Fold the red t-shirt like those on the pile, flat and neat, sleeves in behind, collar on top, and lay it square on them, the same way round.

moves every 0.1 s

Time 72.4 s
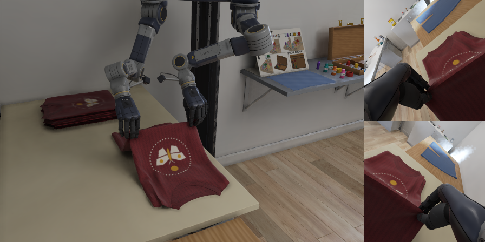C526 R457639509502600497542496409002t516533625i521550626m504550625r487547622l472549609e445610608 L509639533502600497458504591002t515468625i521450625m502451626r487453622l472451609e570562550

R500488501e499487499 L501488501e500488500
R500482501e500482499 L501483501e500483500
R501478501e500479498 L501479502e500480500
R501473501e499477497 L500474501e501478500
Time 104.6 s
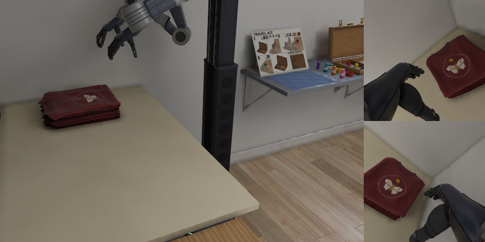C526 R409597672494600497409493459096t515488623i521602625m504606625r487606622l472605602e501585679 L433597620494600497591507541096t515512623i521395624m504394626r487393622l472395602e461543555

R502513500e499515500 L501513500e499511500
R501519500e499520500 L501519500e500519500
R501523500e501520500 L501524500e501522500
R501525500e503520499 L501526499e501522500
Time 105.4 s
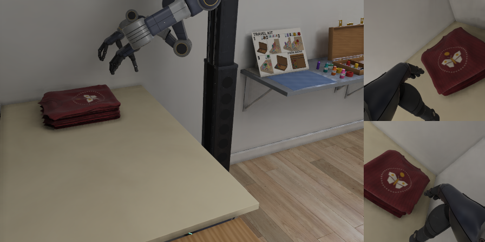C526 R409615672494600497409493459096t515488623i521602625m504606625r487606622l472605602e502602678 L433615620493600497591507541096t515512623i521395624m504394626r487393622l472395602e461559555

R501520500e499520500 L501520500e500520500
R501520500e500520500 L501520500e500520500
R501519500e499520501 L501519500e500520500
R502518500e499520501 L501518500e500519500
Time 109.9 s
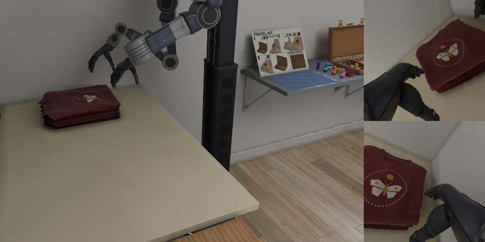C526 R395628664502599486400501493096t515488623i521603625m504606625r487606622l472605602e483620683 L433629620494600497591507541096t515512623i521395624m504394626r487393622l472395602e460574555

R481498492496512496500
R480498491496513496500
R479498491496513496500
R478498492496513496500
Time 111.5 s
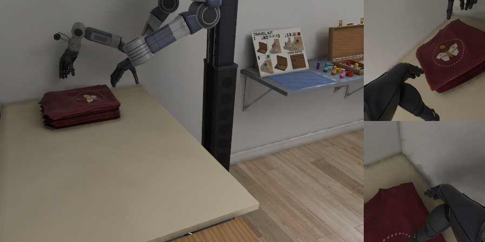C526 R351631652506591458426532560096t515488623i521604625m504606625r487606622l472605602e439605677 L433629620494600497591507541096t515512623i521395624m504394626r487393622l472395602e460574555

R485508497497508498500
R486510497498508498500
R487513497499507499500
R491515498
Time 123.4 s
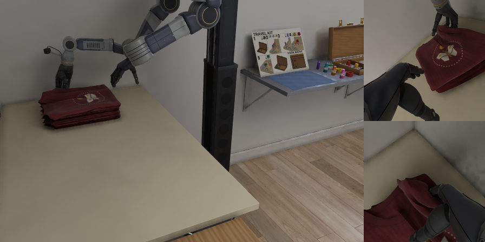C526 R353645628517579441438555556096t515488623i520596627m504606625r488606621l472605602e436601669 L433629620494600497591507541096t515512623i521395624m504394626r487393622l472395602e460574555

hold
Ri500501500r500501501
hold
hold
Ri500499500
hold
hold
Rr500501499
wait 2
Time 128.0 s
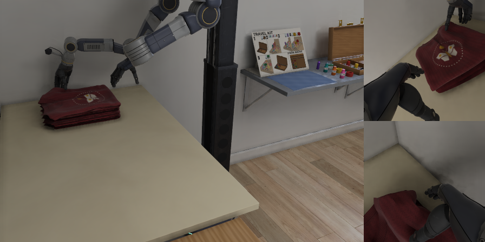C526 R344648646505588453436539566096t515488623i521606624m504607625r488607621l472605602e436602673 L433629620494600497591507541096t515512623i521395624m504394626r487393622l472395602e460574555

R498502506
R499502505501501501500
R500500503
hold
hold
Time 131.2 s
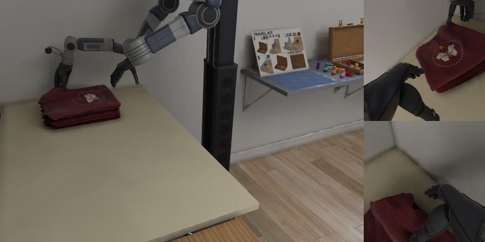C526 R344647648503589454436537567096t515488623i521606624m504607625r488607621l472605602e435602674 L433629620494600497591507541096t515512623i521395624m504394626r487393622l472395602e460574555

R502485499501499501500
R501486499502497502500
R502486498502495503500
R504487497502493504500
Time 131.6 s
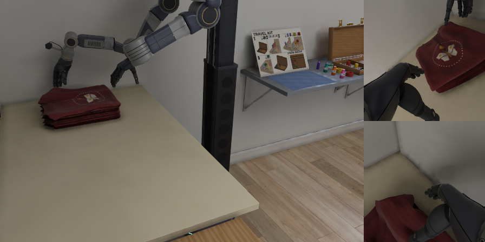C526 R344641647503590456431533564096t515488623i521606624m504607625r488607621l472605602e436602674 L433629620494600497591507541096t515512623i521395624m504394626r487393622l472395602e460574555

R507489494503491505500
R509490492504491506500
R509491490504490507500
R509493490504489507500
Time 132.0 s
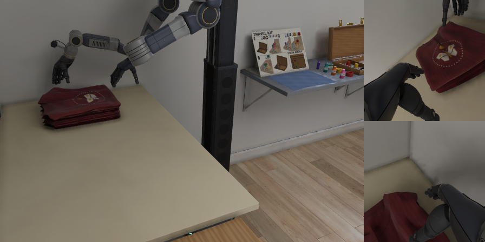C526 R347637644500592462419522555096t515488623i521606624m504607625r488607621l472605602e440605675 L433629620494600497591507541096t515512623i521395624m504394626r487393622l472395602e460574555

R509494490504489507500
R509494491505488507500
R508495492505488507500
R507496493505488508500
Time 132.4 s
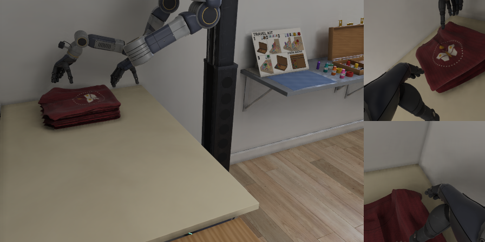C526 R350635640496595469409509540096t515488623i521606624m504607625r488607621l472605602e445609676 L433629620494600497591507541096t515512623i521395624m504394626r487393622l472395602e460574555

R507497494505487508500
R507497494505487508500
R506496494505487509500
R506497494505486509500
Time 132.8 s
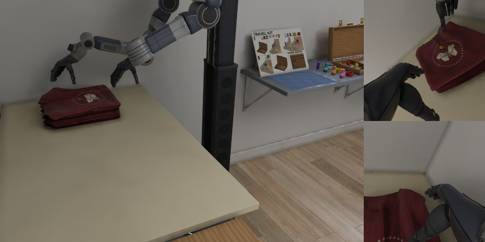C526 R352634638489596475402494520096t515488623i521606624m504607625r488607621l472605602e450612678 L433629620494600497591507541096t515512623i521395624m504394626r487393622l472395602e460574555

R506498495505487508500
R505498495505487508500
R505498495505487508500e508504508
R505499496505487508500
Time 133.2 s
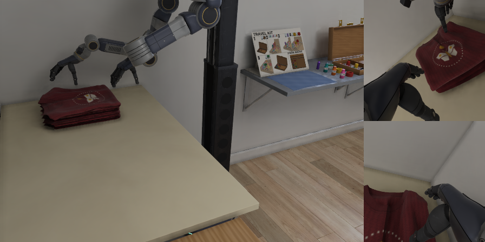C526 R354633636482596480402481499096t515488623i521606624m504607625r488607621l472605602e455614681 L433629620494600497591507541096t515512623i521395624m504394626r487393622l472395602e460574555

R504499497504488508500
R504499498504489508500
R504499498504489507500
R503499498504489507500
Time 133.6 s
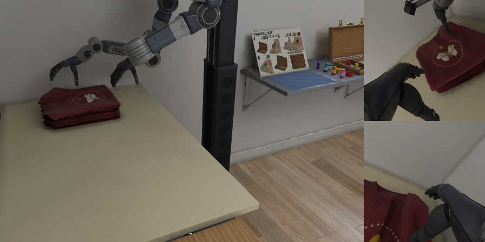C526 R355633635474595483406471480096t515488623i521606624m504607625r488607621l472605602e459616683 L433629620494600497591507541096t515512623i521395624m504394626r487393622l472395602e460574555

R503499498504490507500
R503499498504491506500
R503500499504491505500
R502499500503492505500
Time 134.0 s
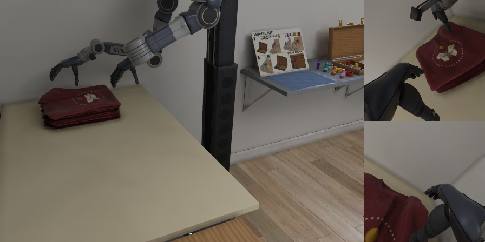C526 R355633634468593484413464465096t515488623i521606624m504607625r488607621l472605602e461616685 L433629620494600497591507541096t515512623i521395624m504394626r487393622l472395602e460574555

R502499499502494504500
R501499499501497502500
hold
R501499500
hold
Ri500498501
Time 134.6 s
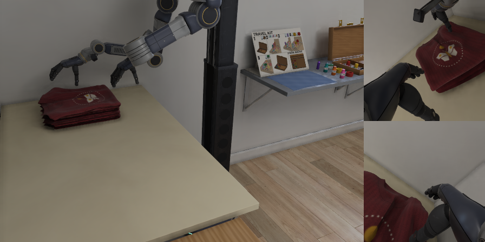C526 R355633634466593484416462461096t515488623i521606624m504607625r488607621l472605602e462616686 L433629620494600497591507541096t515512623i521395624m504394626r487393622l472395602e460574555

Rt507502501i501502499
Rt536526502i502509496m500509499r499503499
Rt557557488i504526485m500522495r498514495l497504497
Rt549581468i505534477m500538483r497525487l494509493
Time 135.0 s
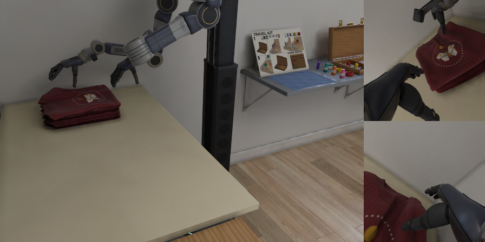C526 R355633634466593484416462461088t553513623i523615620m504618624r487613620l471605602e462616686 L433629620494600497591507541096t515512623i521395624m504394626r487393622l472395602e460574555

Rt510586454i504528478m500534480r497524486l490516486
Rt484561464i502514486m500521484r497522483l491515485
Rt478532481m500508492r498513488
Rt487510495i500503496
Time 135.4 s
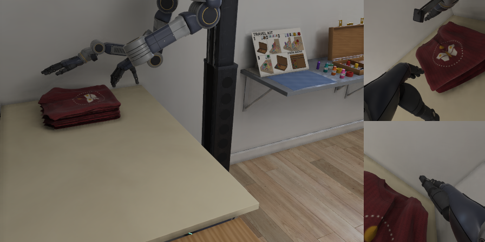C526 R355633634466593484416462462031t562600576i526640601m504652603r483643600l462619590e462616686 L433629620494600497591507541096t515512623i521395624m504394626r487393622l472395602e460574555

Rt493504499r499502497
Rt497502499
Rt499501500
Rt502499500
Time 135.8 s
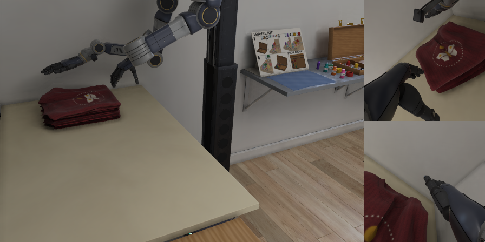C526 R355633634466593484416462461028t556604575i526641601m504653602r482645597l461620589e462616686 L433629620494600497591507541096t515512623i521395624m504394626r487393622l472395602e460574555

Rt502499500
Rt499500500
hold
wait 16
R501504499
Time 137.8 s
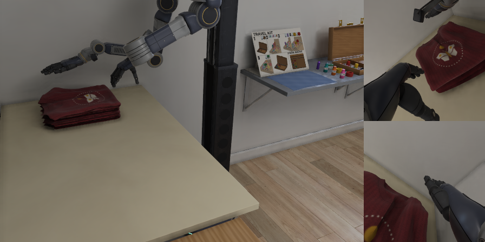C526 R355633634466593484416462461028t555604575i526641600m504653602r482645597l461620589e462616686 L433629620494600497591507541096t515512623i521395624m504394626r487393622l472395602e460574555

R500510499500499501500
R499516498499499502500
R498519498499500502500
R498522498499500502500l499502497
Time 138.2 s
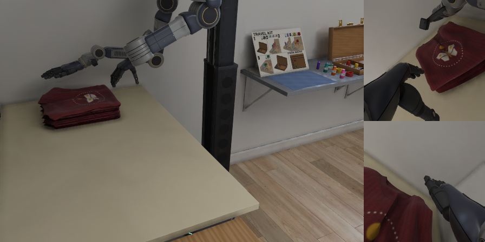C526 R354640633464592483417460461028t555604575i526641600m504653602r482645597l461620588e463617685 L433629620494600497591507541096t515512623i521395624m504394626r487393622l472395602e460574555

R497523498499500502500
R497522498499500502500
R498519497499500503500
R498516498
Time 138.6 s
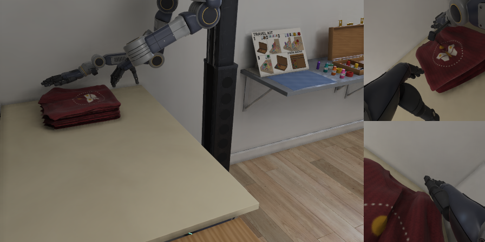C526 R352649632461590482418457462028t555604575i526641600m504653602r482645597l460620589e464617685 L433629620494600497591507541096t515512623i521395624m504394626r487393622l472395602e460574555

R499513499
R500511499500500501500
R501512499
R501512500
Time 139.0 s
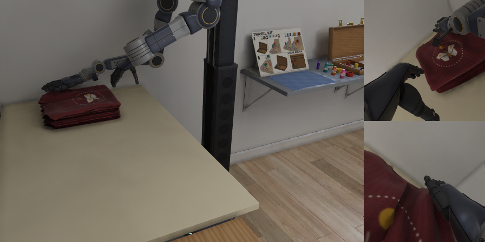C526 R352656632460590481419456462028t555604575i526641600m504653602r482645597l460620589e463617685 L433629620494600497591507541096t515512623i521395624m504394626r487393622l472395602e460574555

R501510501
R501508502
R500507503
R499505504
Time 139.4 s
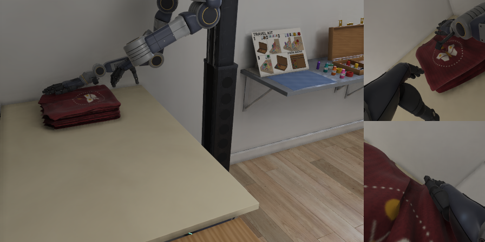C526 R351660633460590482419456462028t555604575i526641600m504653602r482645597l460620589e463617686 L433629620494600497591507541096t515512623i521395624m504394626r487393622l472395602e460574555

R499504505
R499503505
R498503506
R498503506
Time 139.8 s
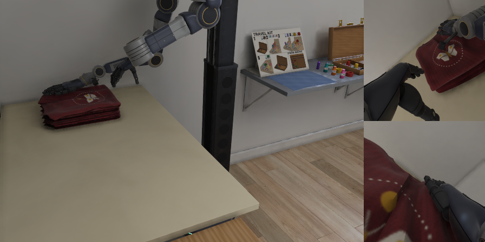C526 R350662635460590481419456462028t555604575i526641600m504653602r482645597l460620589e462616687 L433629620494600497591507541096t515512623i521395624m504394626r487393622l472395602e460574555

R498502506
R499503505
R499504505
R500504502
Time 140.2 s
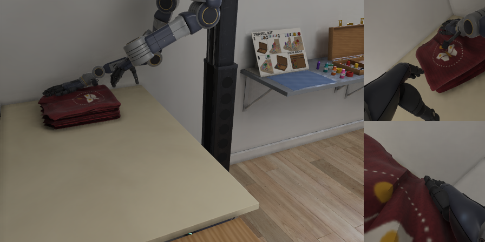C526 R349664637460590482419456462028t555604575i526641600m504653602r482645597l460620588e460616689 L433629620494600497591507541096t515512623i521395624m504394626r487393622l472395602e460574555

R500504501
R501504500
R501504500
R501503500
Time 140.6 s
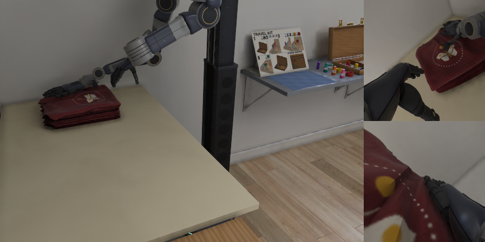C526 R349666638460590482419456462028t555604575i526641600m504653602r482645597l460621588e459615689 L433629620494600497591507541096t515512623i521395624m504394626r487393622l472395602e460574555

R501502500
hold
Rt501500500
Ri501503496
Ri501503495
R501500500i501504495
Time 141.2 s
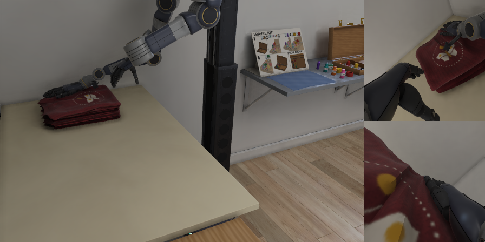C526 R349667638460590481419456462029t556604575i527642599m504653602r482645597l460621588e459615689 L433629620494600497591507541096t515512623i521395624m504394626r487393622l472395602e460574555

Ri501504494l500502497
Rt500501499i500502498
R501497500i500501498
R501494500i500502498
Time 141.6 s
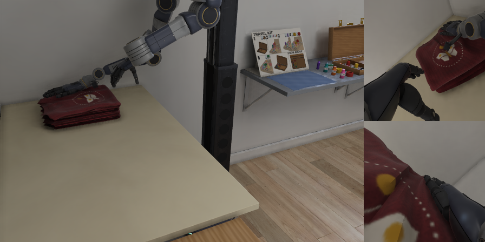C526 R349666638460590482419456462029t556604573i527644596m504653602r482645597l461621588e459615689 L433629620494600497591507541096t515512623i521395624m504394626r487393622l472395602e460574555

R501491500t501499500i500500499
R501488500t500500501i500499501
R502485500
R502483500
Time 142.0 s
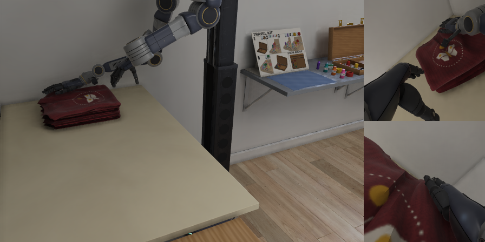C526 R349661638460590482419456462030t556604574i527644597m504653602r482645597l461621588e461616689 L433629620494600497591507541096t515512623i521395624m504394626r487393622l472395602e460574555

R501482500
R501481500
R501481500
R501481499
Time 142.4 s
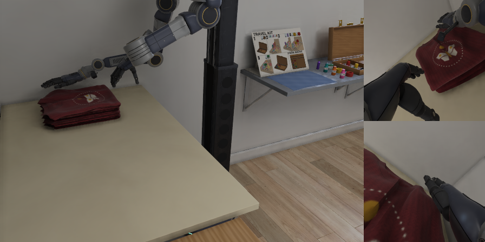C526 R349653638460590481419456462029t556604574i527644597m504653602r482645597l461621588e462616688 L433629620494600497591507541096t515512623i521395624m504394626r487393622l472395602e460574555

R501481499
R501482500
R501483500
R501484500
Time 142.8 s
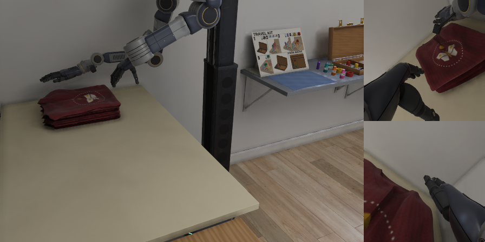C526 R349645638460590482419456462029t556604574i527644597m504653602r482645597l461621588e462616688 L433629620494600497591507541096t515512623i521395624m504394626r487393622l472395602e460574555

R501487500
R501490500
R501493500
hold
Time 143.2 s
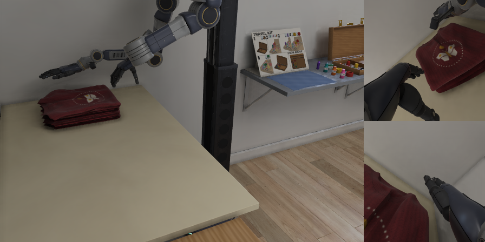C526 R349642638460590481419456462029t556604574i527644597m504653602r482645597l461621588e462616688 L433629620494600497591507541096t515512623i521395624m504394626r487393622l472395602e460574555

hold
hold
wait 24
R504504499
R507508499
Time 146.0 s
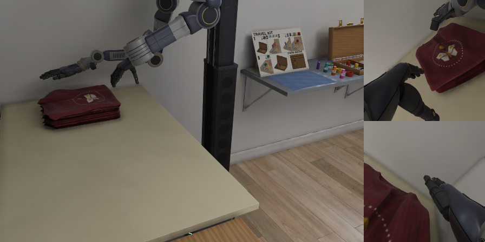C526 R350643638460590481419456462029t556604574i527644597m504653602r482645597l461621588e462616688 L433629620494600497591507541096t515512623i521395624m504394626r487393622l472395602e460574555

R509511500500500499500
R509513500
R510514500501500499500
R510514500
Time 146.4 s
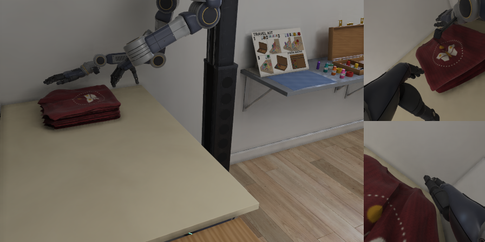C526 R354649638462591482418458462029t556604574i527644597m504653602r482645597l461621588e466617687 L433629620494600497591507541096t515512623i521395624m504394626r487393622l472395602e460574555

R510513500500500499500
R510513500500500499500
R509512500
R507510500
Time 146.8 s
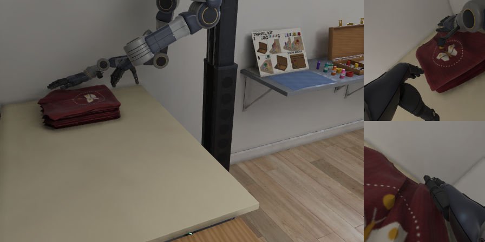C526 R357655638462591482418458462029t556604574i527644597m504653602r482645597l461621588e469618687 L433629620494600497591507541096t515512623i521395624m504394626r487393622l472395602e460574555

R504511500
R502513500
R501512501
R500511502
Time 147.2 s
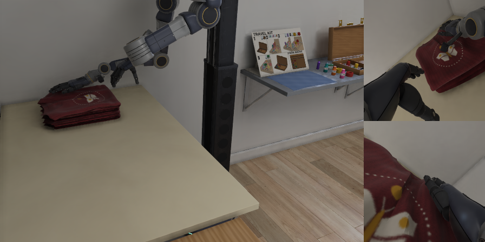C526 R358661638463591482417459462029t556604574i527644597m504653602r482645597l461621588e470618687 L433629620494600497591507541096t515512623i521395624m504394626r487393622l472395602e460574555

R500510502
R500509503
R500508502
R500507501
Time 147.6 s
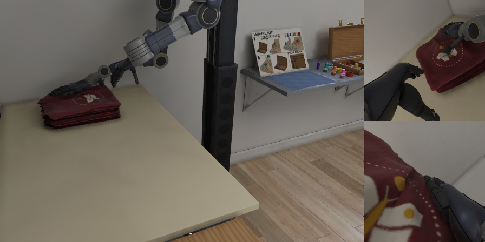C526 R357665639463591482417459462029t556604574i527644597m504653602r482645597l461621588e469618688 L433629620494600497591507541096t515512623i521395624m504394626r487393622l472395602e460574555

R501506500
R501505500
R501504500
R501503500501500499500
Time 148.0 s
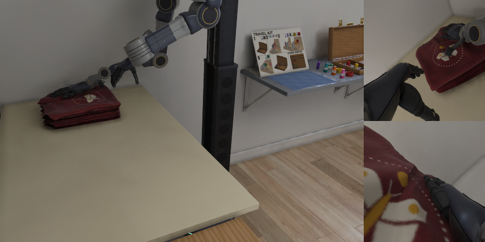C526 R357667639462591482418458462030t556604574i527644596m504653602r482645597l461621588e468618688 L433629620493600497591507541096t515512623i521395624m504394626r487393622l472395602e460574555

R501503500l499503496
Rm501500500
Ri499498502r500500501l499503495
Rl499503495
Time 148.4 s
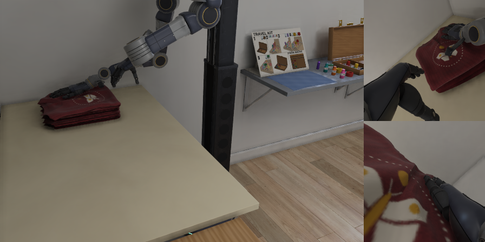C526 R357667639462591483418459462030t556604574i527644595m504654601r482646596l460622587e468618688 L433629620494600497591507541096t515512623i521395624m504394626r487393622l472395602e460574555

Ri500498503l499503494
Ri500498503m500499501l500503496
Ri500497503l500501498
Ri500497503r501499501
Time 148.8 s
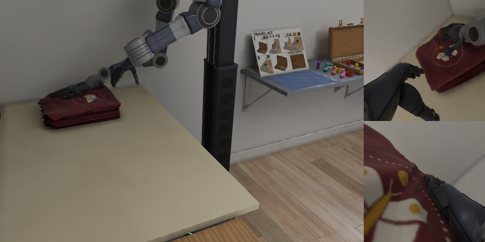C526 R357667639462591483418458462030t556604574i527644596m504654601r482646597l460623586e468618688 L433629620494600497591507541096t515512623i521395624m504394626r487393622l472395602e460574555

Rm500499501
Rr500499501
Rr500499501
R502501500i500497503m500500501
R502498500r500499501
R502495500m500499502
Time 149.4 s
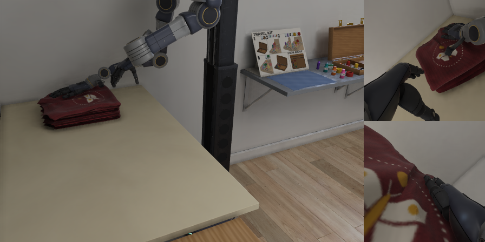C526 R357667639462591483417459462029t556604574i526643597m504654602r483645598l460622587e468618688 L433629620494600497591507541096t515512623i521395624m504394626r487393622l472395602e460574555

R501492500
R501490500m500500499
R501487500i500500501m500502497r500500499
R501484500i500502499m500502497r500501499
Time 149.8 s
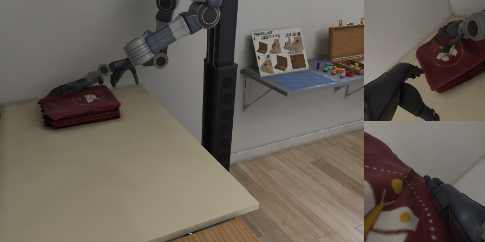C526 R357662639463591483417459461028t556604574i527642599m504652604r483644598l460622587e469618687 L433629620494600497591507541096t515512623i521395624m504394626r487393622l472395602e460574555

R502482500i500502498m500502497e500500503
R502480500
R502478502
R504477503i500499500
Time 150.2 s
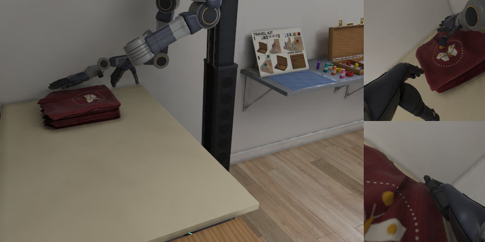C526 R358653640463591483417459461027t556604574i526641600m504651605r482645597l460622587e470618688 L433629620494600497591507541096t515512623i521395624m504394626r487393622l472395602e460574555

R505477504i500499500m500503497
R506476505i501503496
R508477506i501505494m500503496
R509479507m500502497
